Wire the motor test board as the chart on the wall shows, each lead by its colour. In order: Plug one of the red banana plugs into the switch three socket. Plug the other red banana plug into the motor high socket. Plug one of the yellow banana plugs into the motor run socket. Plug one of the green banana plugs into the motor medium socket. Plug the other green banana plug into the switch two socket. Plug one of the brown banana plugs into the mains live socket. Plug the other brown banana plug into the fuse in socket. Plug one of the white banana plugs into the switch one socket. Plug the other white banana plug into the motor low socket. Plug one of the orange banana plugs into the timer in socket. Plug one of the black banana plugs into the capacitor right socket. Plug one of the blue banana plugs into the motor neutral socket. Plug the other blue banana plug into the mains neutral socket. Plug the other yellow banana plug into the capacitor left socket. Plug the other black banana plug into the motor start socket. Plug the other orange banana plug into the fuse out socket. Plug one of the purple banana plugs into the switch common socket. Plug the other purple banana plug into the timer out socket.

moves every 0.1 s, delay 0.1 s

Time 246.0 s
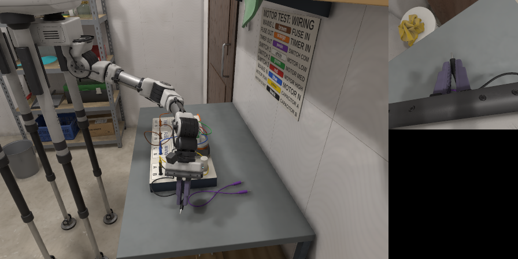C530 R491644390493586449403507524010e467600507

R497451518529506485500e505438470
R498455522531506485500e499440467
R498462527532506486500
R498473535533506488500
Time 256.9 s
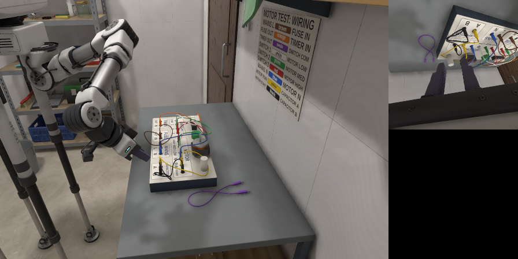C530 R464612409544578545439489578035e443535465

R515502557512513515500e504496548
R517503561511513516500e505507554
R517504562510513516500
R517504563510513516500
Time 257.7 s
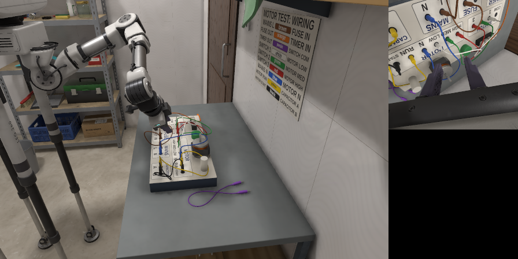C530 R478614460526580554487447584040e442535507

R518503562507513517500e488513542
R518503562507513517500e485506536
R517503561507514517500e484500529
R517503561506514517500e484499526
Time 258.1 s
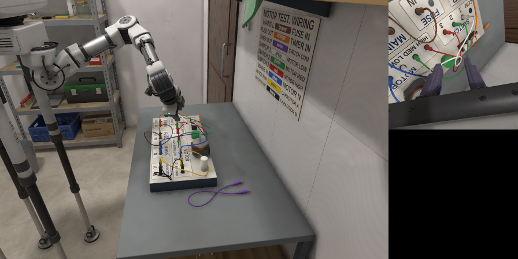C530 R486616486516580558518440578040e436538525

R518503562505513517500e485500523
R518503562504513517500e487501519
R518502561504513518500e489502516
R518502561504513518500e492505513
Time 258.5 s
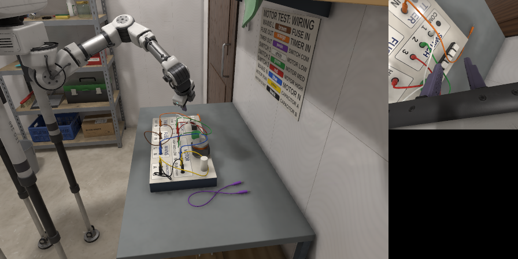C530 R494617512507579561547444568040e430538535

R518503561503513518500e495507511
R518505560502513518500e498509508
R517507558502513518500e501512505
R515514552502513518500e505517502
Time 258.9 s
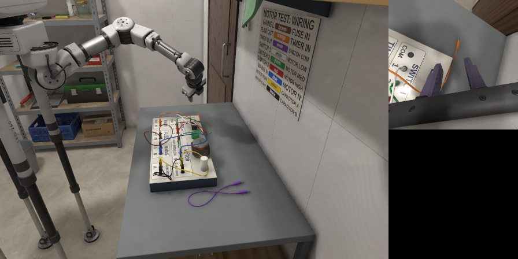C530 R501619538497577563573458555040e428541540

R514522545501514519500e510522498
R512533535500514519500
R510541527500513519500
R508542519500511517500
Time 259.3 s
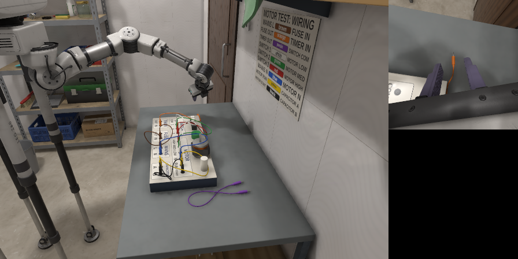C530 R507630556488575565590481539040e432551539

R506537514500509514500
R504527508500507509500
R502517504500505506500
R501508502e503505496
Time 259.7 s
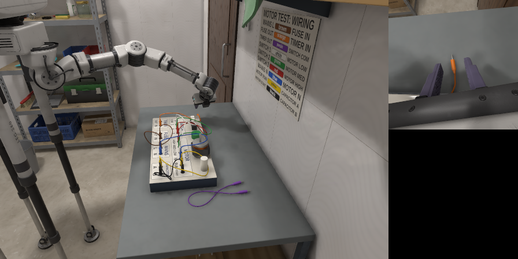C530 R509643562482572567596499528040e437564535

Re502499497
hold
hold
R498507502498500499484
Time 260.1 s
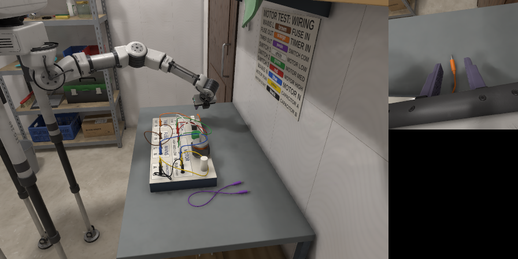C530 R509644562482572567596500526040e438565534

R496514505497500499500
R494521507496500499500
R494524508496500499500
R495523507497500499500
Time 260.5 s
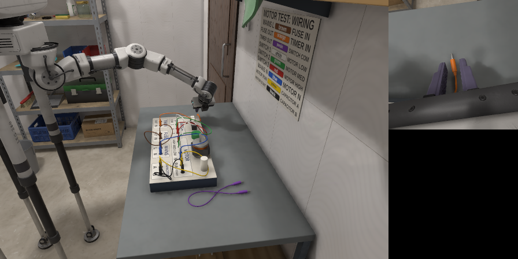C530 R507651565482575564596500526024e437568536

R497518505498500499500
R498512503
R499507502
hold
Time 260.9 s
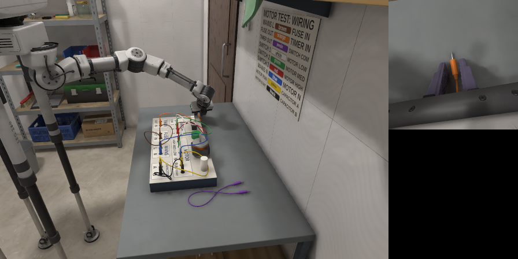C530 R506658566483577562596500526024e435572538

hold
R500500499500500500476
hold
hold
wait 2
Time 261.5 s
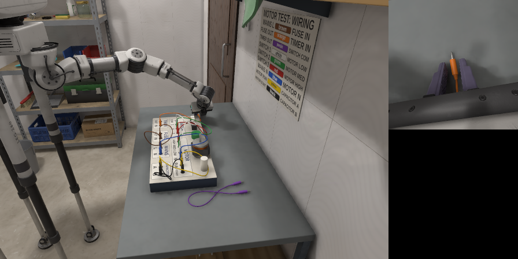C530 R506658566483577562596500526018e435573538

hold
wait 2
R500496500
R500492500
R500484500
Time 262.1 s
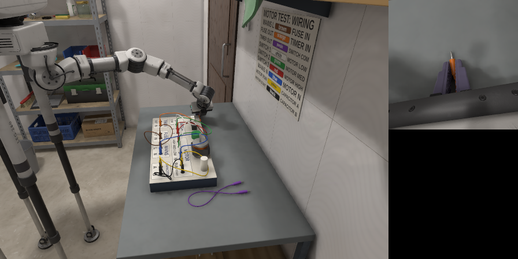C530 R506658566483577562596500526010e435572538

R500477500
R499468498497500498500
R497460496493499495500
R494452494488498491500
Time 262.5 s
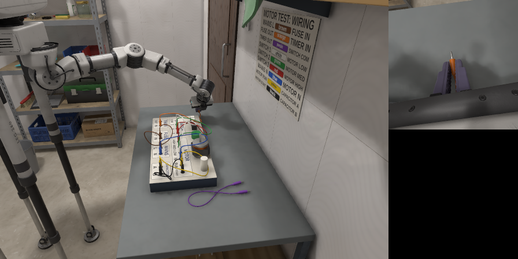C530 R506649566484578561596499526010e433566541

R493447492484498488500e465461528
R492443489480497486500e458461528
R490442486476497485500e453470529
R486448480474496484500e449480529
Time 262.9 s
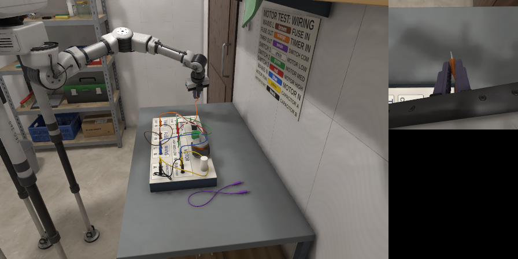C530 R503627563497591542595489531010e419550552

R482456474474496484500e448490528
R476468465473496485500e446500527
R471478457472496486500e445510526
R467488451471496487500e444520524
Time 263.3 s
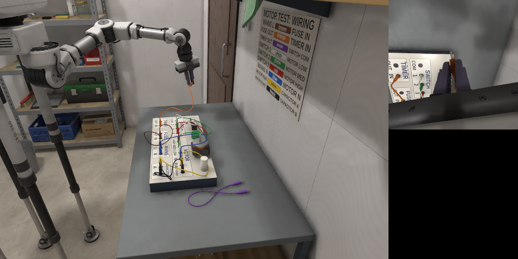C530 R495608552517598507589482542010e397545564

R465494448470496488500e444532522
R464499446470497489500e446541518
R464502446470498490500e449547513
R465508449472498491500
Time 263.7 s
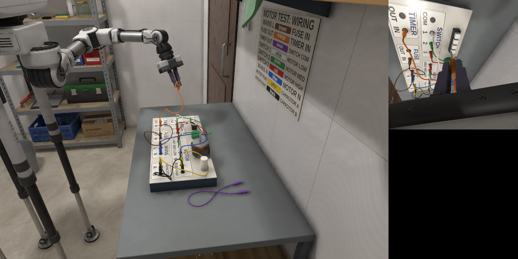C530 R481604530535588469583486554010e374556574

R469512453474498492500
R475521461479499494500e467551498
R481530471485500496500
R487539481492500498500
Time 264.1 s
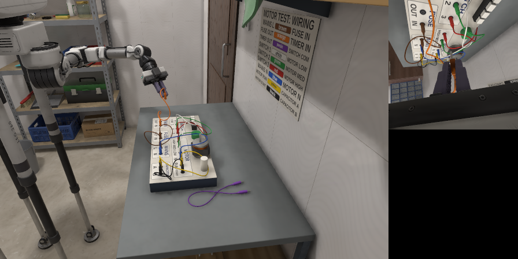C530 R467609511545567442581497559010e356577575

R492545488e491529494
R495546493499500500500e495523494
R496542495e497518495
R497533497
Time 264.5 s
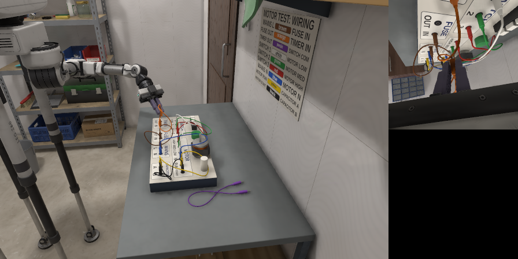C530 R463627504546562436581500559010e351591573

R499524498
R499515500
R500508500
R500503500
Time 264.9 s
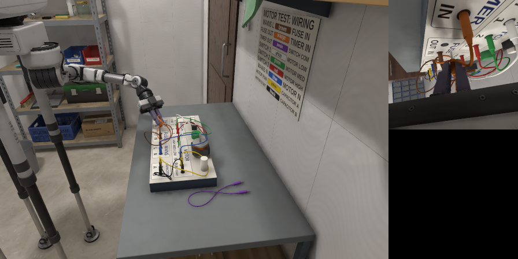C530 R462638503546562436581500559010e350596571

hold
hold
hold
R499502497500500501500
R498503495
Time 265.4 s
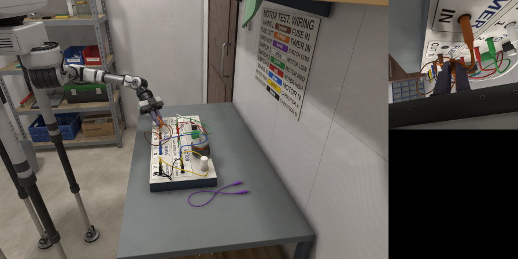C530 R462638503546562436581500559010e350597571

R497504494501500501500
R497505494
R498506496
R500507498
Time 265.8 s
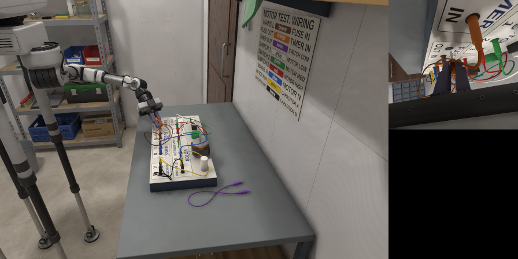C530 R461640501546563437581500559010e351596571

R500509500
R500510500
R500511500
R500513500
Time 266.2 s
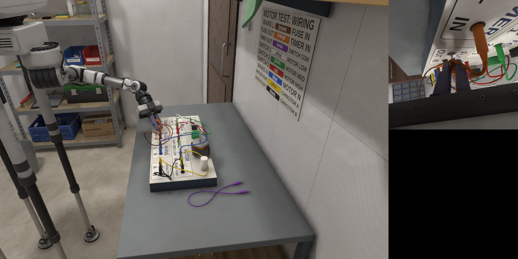C530 R461643500546562437581500559010e351598571

R500512500e501501500
R500514500
R500511500
hold
